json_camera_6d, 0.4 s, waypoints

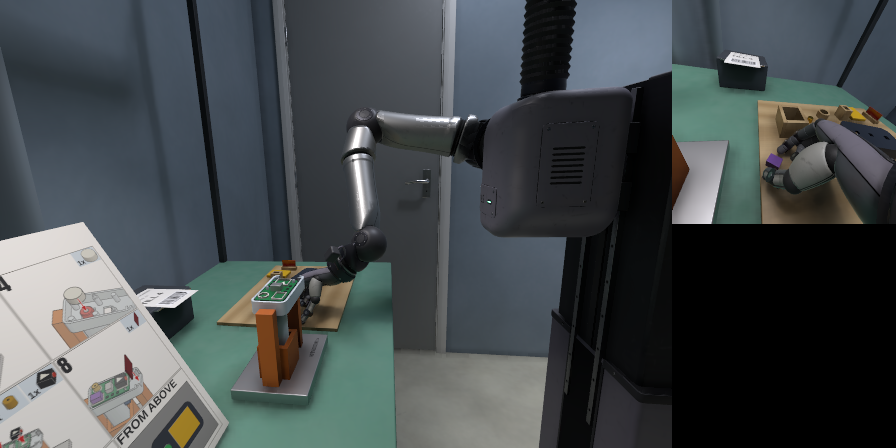R -77 181 644, -36 90 -23, -72 -11 69, 14, tips 13 21 104, 13 58 105, 5 36 62, -8 34 56. Base. Camera 329, -4 -98 -21
{"arm": {"position": [-0.077, 0.181, 0.644], "rotation": [-0.596, -0.412, -0.689, -0.717, -0.114, 0.688], "gripper": 0.014, "thumb": [0.013, 0.021, 0.104], "index": [0.013, 0.058, 0.105], "middle": [0.005, 0.036, 0.062], "ring": [-0.008, 0.034, 0.056]}, "base": [0.000, 0.000, 0.000]}

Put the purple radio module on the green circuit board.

{"arm": {"position": [-0.077, 0.181, 0.644], "rotation": [-0.596, -0.412, -0.689, -0.716, -0.114, 0.688], "gripper": 0.005, "thumb": [0.012, 0.027, 0.104], "index": [0.013, 0.051, 0.106], "middle": [0.005, 0.036, 0.062], "ring": [-0.008, 0.033, 0.055]}, "base": [0.000, 0.000, 0.000]}
